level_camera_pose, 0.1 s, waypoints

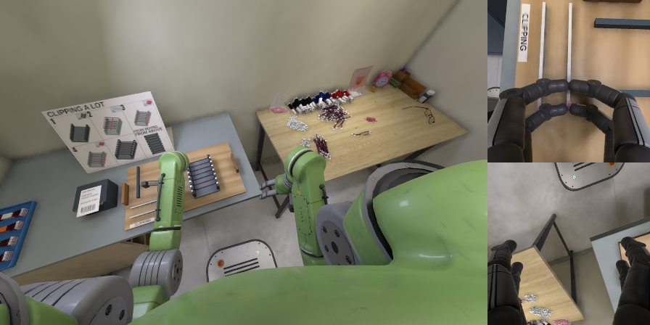R 148 588 230, 0 99 10, -100 -1 4, 126, tips 18 -79 144, 18 79 144, -18 79 144, -18 -78 144. L -348 686 250, -46 88 -15, -32 0 95, 0, tips 18 7 131, 18 -8 131, -18 -8 131, -18 9 131. Base. Camera 710, 0 85 53, 100 0 0
R537647308500599510400499504126t500500500i500500500m500500500r500500500 L413671313454588485468500595000t500500500i500500500m500500500r500500500 B500500500

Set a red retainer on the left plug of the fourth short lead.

R537647307500599510400499503126m500501500r500500499 L413670313455588485467500594000t500498499i500503499m500503499r500497499
